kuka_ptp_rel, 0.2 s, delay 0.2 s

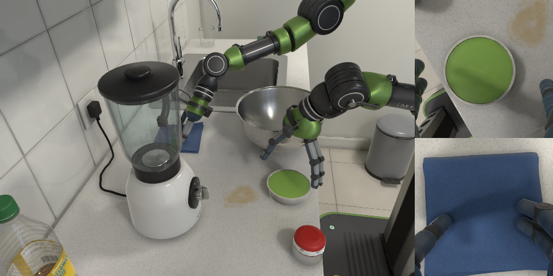R joints -27 42 36 38 -45 80, 724 130 191, 51 1 -86, 11 -99 5, 76, tips 0 -47 146, 12 46 147, -12 46 147. L joints 20 -23 131 23 -71 121, 390 316 246, 16 25 -95, 84 -54 0, 126, tips 0 75 146, 12 -74 146, -12 -74 147. Torso joints 749. Camera 422 945 784, 21 -78 -58, -97 -21 -7

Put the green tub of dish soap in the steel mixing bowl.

R: PTP_REL {A1 0.00, A2 -0.09, A3 -0.01, A4 0.06, A5 0.08, A6 -0.08}
R: GRIP(75.5)
L: PTP_REL {A1 2.96, A2 0.69, A3 -1.05, A4 4.35, A5 -3.63, A6 -6.61}
